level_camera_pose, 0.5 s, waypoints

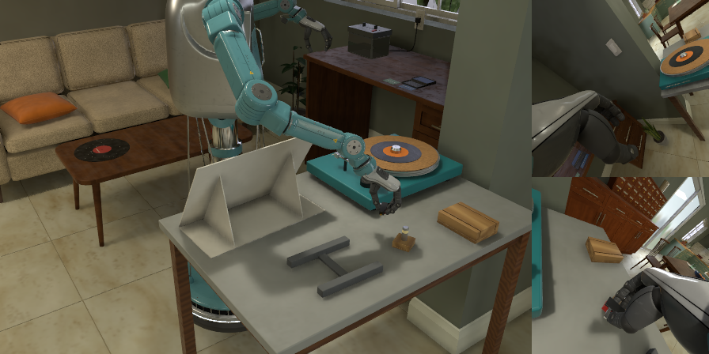R 329 807 1312, 3 100 8, 94 0 -34, 11, tips 16 31 124, 22 58 125, 4 58 126. L 209 584 2204, 17 98 -5, -95 17 26, 48, tips 15 -15 124, 21 -79 125, 4 -78 125. Base. Camera 904, -1 47 88, 100 1 0
R582702578503600508594500466011t500500500i500500500m500500500 L552646801517598495405517526048t500500500i500500500m500500500 B500500500

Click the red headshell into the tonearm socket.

R582702578503600508594500466000t502519493i498488495m500493497 L552646801517598496405517526048i500499500m500499500 B559547535
